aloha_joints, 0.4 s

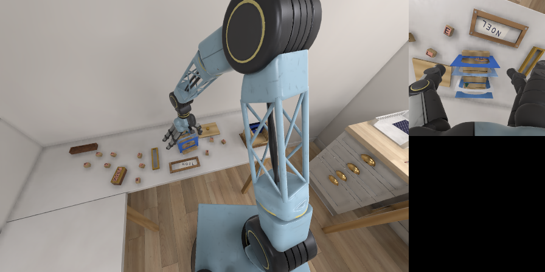R joints -22 28 13 113 -10 40 -77, 558 322 140, 0 0 -100, -48 88 0, 141, tips 0 -83 176, 30 123 159, 0 81 178, -30 125 157. Torso joints 559. Camera 16 206 825, 63 2 -78, 3 -100 0
[-0.383, 0.483, 0.235, 1.975, -0.166, 0.707, -1.347, 0.92, 0.000, -0.083, 0.176, 0.030, 0.123, 0.159, 0.000, 0.081, 0.178, -0.030, 0.125, 0.157, 0.559]

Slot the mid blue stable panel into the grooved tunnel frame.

[-0.390, 0.517, 0.222, 1.985, -0.176, 0.662, -1.343, 0.89, 0.000, -0.081, 0.176, 0.030, 0.124, 0.158, 0.000, 0.078, 0.178, -0.030, 0.124, 0.157, 0.559]
